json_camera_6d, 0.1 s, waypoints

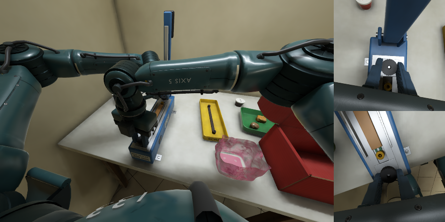R -85 96 359, 0 77 64, 91 27 -31, 28. L -14 -73 555, 19 39 90, 91 27 -31, 27. Base. Head 14 40. Camera 403, 0 -76 -64
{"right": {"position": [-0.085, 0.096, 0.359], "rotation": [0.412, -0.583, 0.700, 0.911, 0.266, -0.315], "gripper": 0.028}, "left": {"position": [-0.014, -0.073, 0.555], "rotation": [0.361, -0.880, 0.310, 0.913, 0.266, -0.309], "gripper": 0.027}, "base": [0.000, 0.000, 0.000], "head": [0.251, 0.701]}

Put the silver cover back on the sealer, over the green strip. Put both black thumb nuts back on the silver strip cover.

{"right": {"position": [-0.086, 0.094, 0.361], "rotation": [0.932, -0.233, 0.278, 0.363, 0.606, -0.708], "gripper": 0.022}, "left": {"position": [-0.014, -0.071, 0.557], "rotation": [0.820, -0.571, -0.043, 0.377, 0.595, -0.710], "gripper": 0.022}, "base": [0.000, 0.001, 0.000], "head": [0.251, 0.698]}
